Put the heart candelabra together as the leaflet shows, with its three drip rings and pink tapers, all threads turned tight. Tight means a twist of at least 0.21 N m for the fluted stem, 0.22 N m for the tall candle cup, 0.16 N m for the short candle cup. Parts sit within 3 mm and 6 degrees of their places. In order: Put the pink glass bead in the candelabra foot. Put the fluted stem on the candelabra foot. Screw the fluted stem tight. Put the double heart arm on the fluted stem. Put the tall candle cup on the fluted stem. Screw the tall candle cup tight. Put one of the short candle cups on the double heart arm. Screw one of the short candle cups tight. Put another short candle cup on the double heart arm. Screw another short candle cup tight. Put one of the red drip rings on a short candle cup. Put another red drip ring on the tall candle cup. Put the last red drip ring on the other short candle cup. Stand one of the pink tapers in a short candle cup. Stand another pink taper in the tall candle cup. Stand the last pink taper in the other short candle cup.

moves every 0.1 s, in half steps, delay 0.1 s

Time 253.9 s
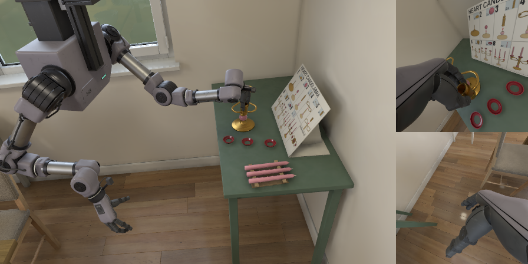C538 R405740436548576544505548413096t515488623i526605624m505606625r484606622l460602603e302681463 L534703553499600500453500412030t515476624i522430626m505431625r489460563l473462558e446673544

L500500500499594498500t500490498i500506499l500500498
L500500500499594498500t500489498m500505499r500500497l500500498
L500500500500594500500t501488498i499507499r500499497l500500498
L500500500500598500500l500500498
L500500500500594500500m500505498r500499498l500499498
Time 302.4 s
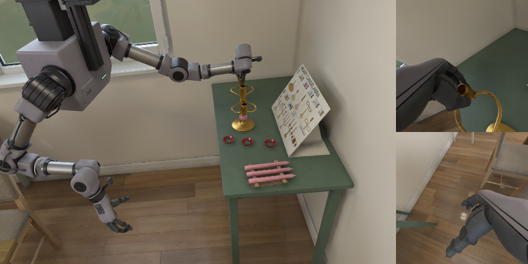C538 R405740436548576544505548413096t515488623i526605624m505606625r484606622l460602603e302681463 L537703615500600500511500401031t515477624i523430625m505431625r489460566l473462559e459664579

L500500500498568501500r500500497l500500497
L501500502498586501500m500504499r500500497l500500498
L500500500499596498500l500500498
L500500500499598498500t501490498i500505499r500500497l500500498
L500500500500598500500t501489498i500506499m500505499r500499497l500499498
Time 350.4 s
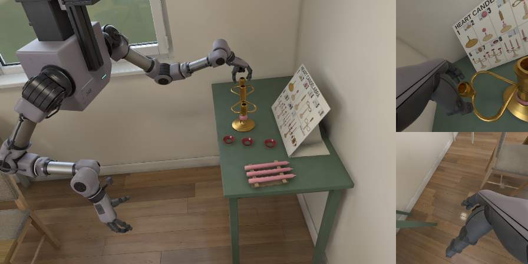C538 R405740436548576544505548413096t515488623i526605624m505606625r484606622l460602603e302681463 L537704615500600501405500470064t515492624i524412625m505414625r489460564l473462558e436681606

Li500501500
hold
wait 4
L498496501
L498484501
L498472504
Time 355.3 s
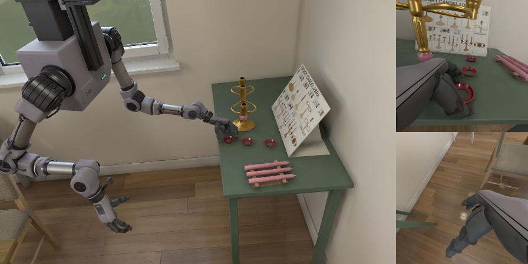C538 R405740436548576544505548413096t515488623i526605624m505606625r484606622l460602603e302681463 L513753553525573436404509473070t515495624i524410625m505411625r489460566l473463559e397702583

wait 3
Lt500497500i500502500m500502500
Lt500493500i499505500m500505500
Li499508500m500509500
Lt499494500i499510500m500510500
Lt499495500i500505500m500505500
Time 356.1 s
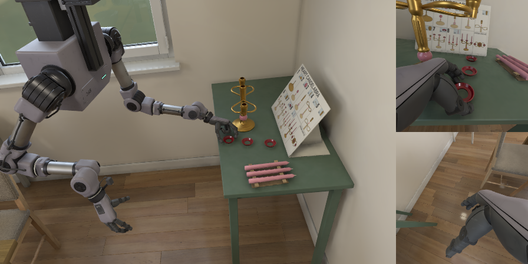C538 R405740436548576544505548413096t515488623i526605624m505606625r484606622l460602603e302681463 L513753553525573436404509472060t516490624i524415625m505416625r489460566l473463559e398702582

Lt500500501i500501500m500500501
Lt500495500i500500499m500501500r500500499
Lt501491500i500503500m500504499r500500497l500500498
L500498500
L498484501t500491499i500503500m500506499r500500497l500500497
L498468504i500503500m500508499r500500497
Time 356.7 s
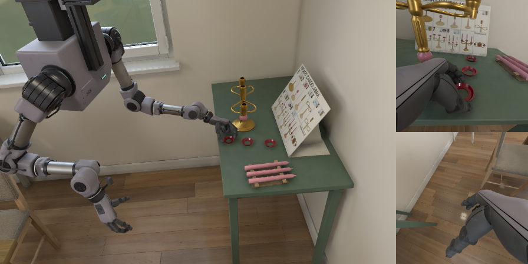C538 R405740436548576544505548413096t515488623i526605624m505606625r484606622l460602603e302681463 L513753553525573436404509472051t516486625i523423625m505418625r489460563l473463558e398702582

L497452517503502498500l500500498
L497444531508502494500m500509499r500500497l500500498
L495442554514504493500
L495444573521506491500r500499497l500499498
L494438581526506488500
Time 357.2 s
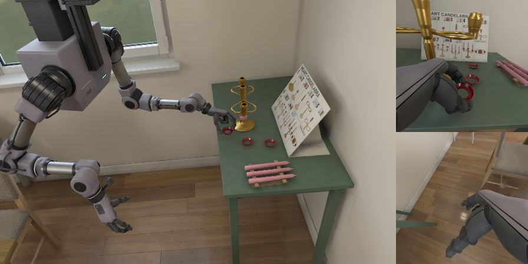C538 R405740436548576545505548413096t515488623i526605624m505606625r484606622l460602603e302681463 L511741560527576441404514475049t516486624i523426625m505418626r489460559l473463554e394701589

L490434576526508485500
L484426566524512486500r500499499l500499498
L480420554524514489500
L477414537519514490500
L472412519513512491500r500499499l500499499
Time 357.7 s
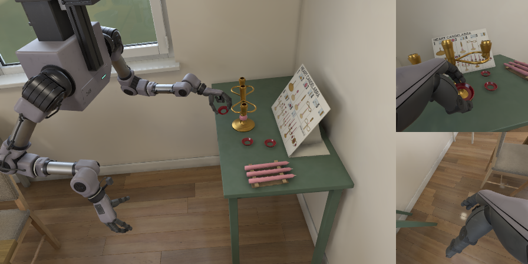C538 R405740436548575545505549413096t515488623i526605624m505606625r484606622l460602603e302681463 L508722580531585457405529488049t516486624i523426625m505418626r488459557l472461552e390694614

L476420499499506496500
L486426490487500499500
L504438492478492500500
L522444500476484499500
L540444514476476497500
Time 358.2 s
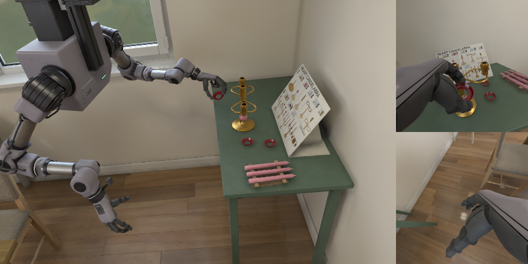C538 R405740436548575545505548413096t515488623i526605624m505606625r484606622l460602603e302681463 L504701581534582454406533490049t516486624i523426625m505418626r488458556l472460551e389682631

L550440525481472493500
L555436536488470489500
L554432541493472486500
L551430545496472483500
L549430549498472482500
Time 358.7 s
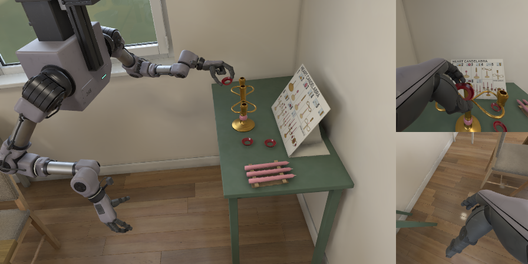C538 R405740436548575544505548413096t515488623i526605624m505606625r484606622l460602603e302681463 L517684588551572453414536463049t516486624i523426625m505418626r488458556l472460551e398680632

L544434552498472482500
L542438556499470484500
L540446560500468486500
L538456561497466488500
L532478560493466493500
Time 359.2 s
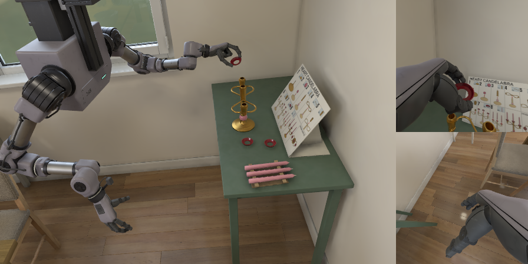C538 R405740436548575545505548413096t515488623i526605624m505606625r484606622l460602603e302681463 L529667603571563468433546442049t516486624i523426625m505418626r488458556l472460551e407677633

L526504554490468499500
L524530547487470506500
L520552534484472513500
L516570521481476518500
L512582507477480520500
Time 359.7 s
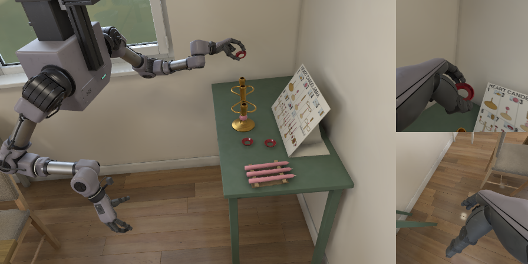C538 R405740436548576544505548413096t515488623i526605624m505606625r484606622l460602603e302681463 L537669618577561483452538421049t515486624i523426625m505418626r488458556l472460551e414682625

L506586494478484522500
L503584486479488523500
L502572484483492518500
L500554486487494513500
L499528491494496509500
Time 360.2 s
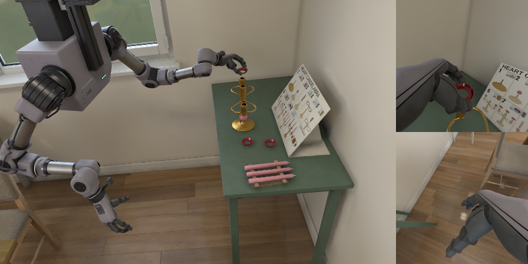C538 R405740436548576544505548413096t515488623i526605624m505606625r484606622l460602603e302681463 L538691616567571479458513410049t515486624i523426625m505418626r488458556l472460551e418688612

hold
hold
hold
hold
L499504498502500499500
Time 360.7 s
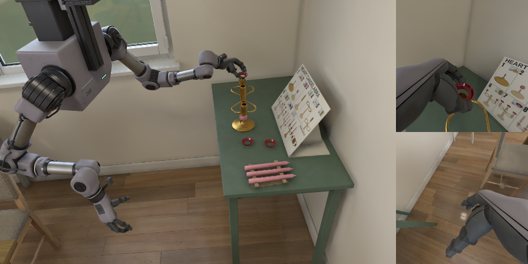C538 R405740436548576544505548413096t515488623i526605624m505606625r484606622l460602603e302681463 L538695615565573478459509409049t515486624i523426625m505418626r488458556l472460551e419689610

L499510498504500499500
L498512497506500498500
L499512498
L500512500
L500510500502500499500
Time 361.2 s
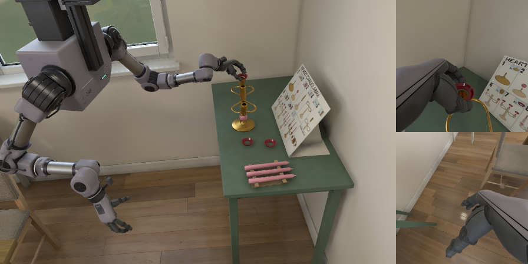C538 R405740436548576544505548413096t515488623i526605624m505606625r484606622l460602603e302681463 L538698615565573481460512409049t515486624i523426625m505418626r488458556l472460551e418690608

L499510498
L499512498
L500510500
hold
hold
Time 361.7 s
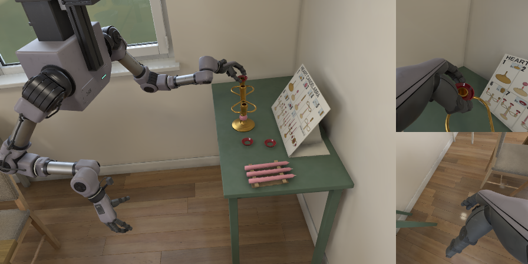C538 R405740436548576544505548413096t515488623i526605624m505606625r484606622l460602603e302681463 L538700615566573481460513409049t516486624i523426625m505418626r488458556l472460551e417691607

Lt499493500m500507499
Lt499497500m500503500
Lt500501500m500499500
Li500499500
L500500500t500501500
Lt500501500i500498500m500499500
Lt500502500i500497500m500498500
Lt500505500i501493500m500495500r500501502l500501501
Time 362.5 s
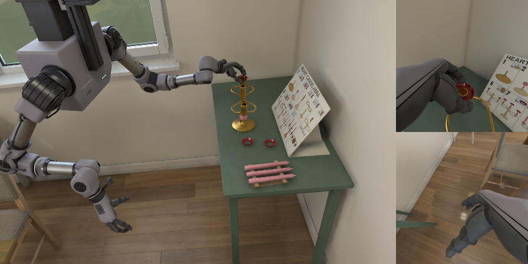C538 R405740436548576544505548413096t515488623i526605624m505606625r484606622l460602603e302681463 L538700615566573481460513409053t516488624i523425625m505417626r488458556l472460551e417691607

Lt500508500i501488500m500492500r500501505l500501504
Li501489500m500494499r500502506l500501504
Lt499503500m500498499r500502506l500501505
Lm500501500r500501505l500501504
Ll500501504
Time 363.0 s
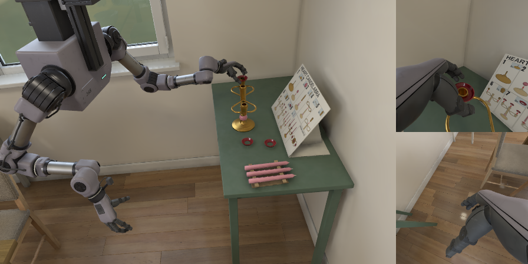C538 R405740436548576544505548413096t515488623i526605624m505606625r484606622l460602603e302681463 L538700615566573481460513409071t515496624i524411625m505409625r489460562l473461555e417691607

Lm500501500
Lr500500501
L498500501
hold
L494490502
L487478502
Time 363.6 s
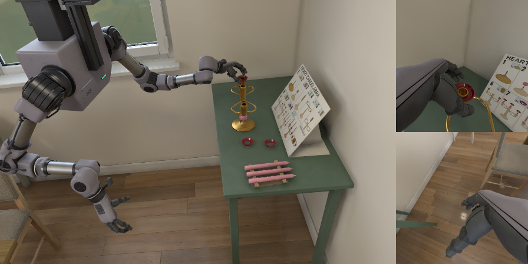C538 R405740436548576544505548413096t515488623i526605624m505606625r484606622l460602603e302681463 L537700615566573481460513409070t515496624i524411625m505411625r489460566l473462559e417691607

L474472500
L461470499502500499500
L445488489505498497500
L431516476507498496500
L424540464506498494500
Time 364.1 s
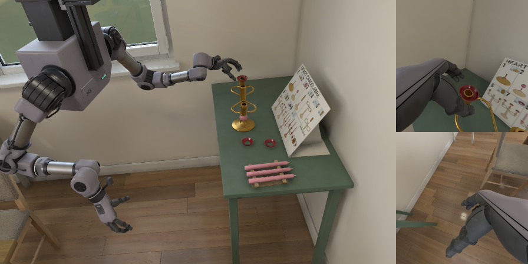C538 R405740436548575545505548413096t515488623i526605624m505606625r484606622l460602603e302681463 L529694614567572483460515409070t515496624i524411625m505411625r489460566l473462559e410691612

L426554460501498494500
L433564460498496497500
L437568460494496499500
L439572459491496501500
L444572458491496501500
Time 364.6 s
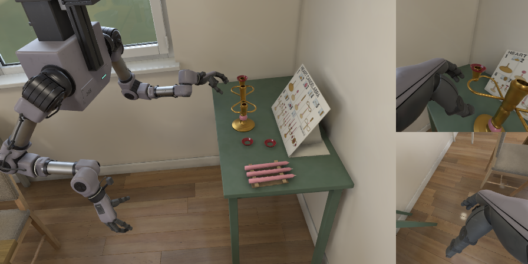C538 R405740436548576544505548413096t515488623i526605624m505606625r484606622l460602603e302681463 L510708604570570486464517408070t515496624i524411625m505411625r489460566l473462559e389698603

L447568456491496501500
L445566453492496503500
L444564451494494502500
L444564451
L449560455499498503500
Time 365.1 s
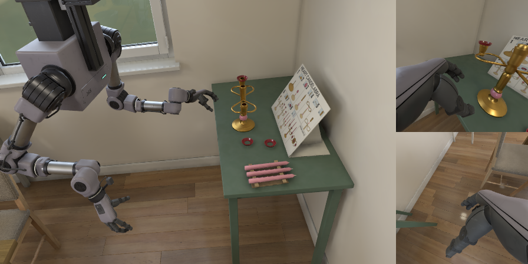C538 R405740436548576544505548413096t515488623i526605624m505606625r484606622l460602603e302681463 L495726591570570485469511406070t515496624i524411625m505411625r489460566l473462559e373701586

L451560455501500504500
L457554461501502504500
L466542470501504504500
L480526484499504503500
L494510494
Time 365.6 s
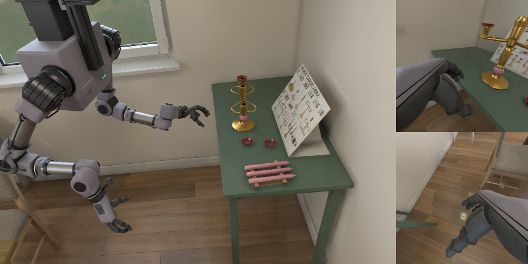C538 R405740436548576544505548413096t515488623i526605624m505606625r484606622l460602603e302681463 L483741580567572485468510406070t515496624i524411625m505411625r489460566l473462559e363700575

L500502500
hold
hold
B505502495
B517507483
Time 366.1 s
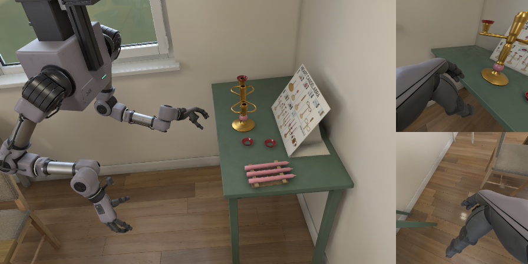C538 R405740436548576544505548413096t515488623i526605624m505606625r484606622l460602603e302681463 L482742579567573484467509406070t515496624i524411625m505411625r489460566l473462559e362699574

B531512468
L512496499500500500500 B543516456
B552519447
B555520444
B550518449
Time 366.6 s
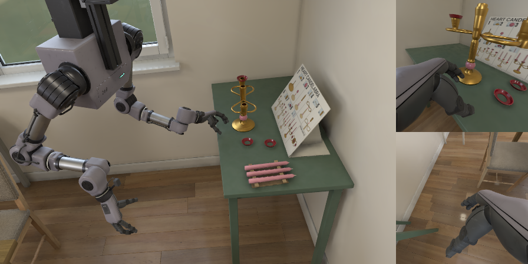C538 R413740433554575537492548413096t515488623i526605624m505606625r484606622l460602603e314681473 L511742563564573475454509412070t515496624i524411625m505411625r489460566l473462559e388699576

B541515458
L493502500 B529511470
B515506485
hold
hold
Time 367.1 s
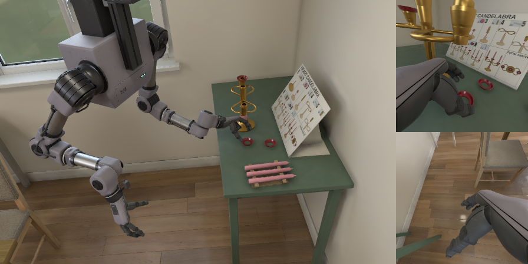C538 R421740429558575530482548414096t515488623i526605624m505606625r484606622l460602603e328681482 L533742547560573467444509418070t515496624i524411625m505411625r489460566l473462559e416699573

hold
hold
hold
hold
hold
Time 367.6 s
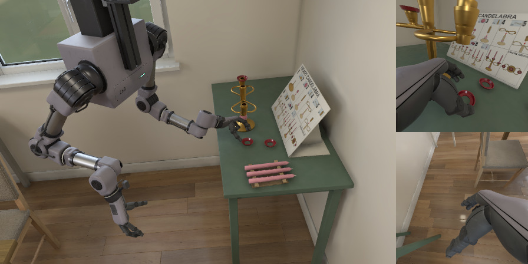C538 R420740429558576530482548414096t515488623i526605624m505606625r484606622l460602603e328681482 L532742548560573467444509418070t515496624i524411625m505411625r489460566l473462559e415699574

hold
L506514498
L513528498
L515536497
L516538495
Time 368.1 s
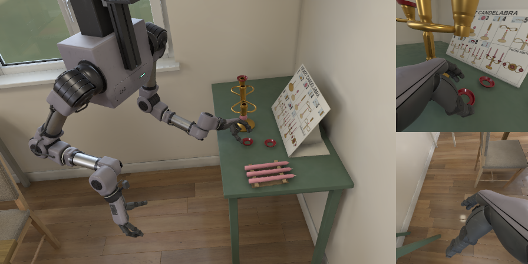C538 R420740429558576530482548414096t515488623i526605624m505606625r484606622l460602603e328681482 L534746547560573467444509418070t515496624i524411625m505411625r489460566l473462559e417700574

L512534492
L508526494
hold
L501504502
L500502500
